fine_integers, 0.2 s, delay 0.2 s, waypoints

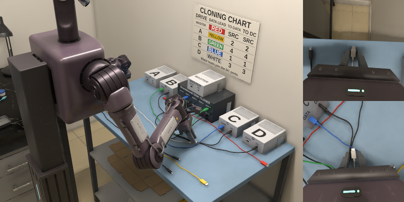R 508 -190 29, 31 -32 -90, -75 -67 -3, 25. L 510 457 26, 5 42 -90, 100 -6 3, 25. Base. Camera -398 -1091 995, 51 69 -52, 80 -60 -1
50844,-18958,2880,26522,-11967,6352,2460,50978,45703,2646,-20429,-19442,-4851,2472,0,0,0

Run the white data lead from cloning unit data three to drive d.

50823,-18951,1953,26549,-11894,5828,2460,50924,45562,1639,-20382,-19258,-4486,2472,77,1,3
